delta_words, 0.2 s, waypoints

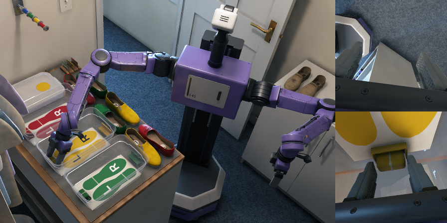R -358 1356 956, -34 88 -34, 71 0 -70, 53. L 583 1224 859, 0 100 0, -30 0 -95, 94. Base. Camera 2204, 8 72 69, 99 -11 0

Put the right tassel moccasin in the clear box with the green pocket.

R right 5 up 13 away 5 open 7 L right 0 B500500500
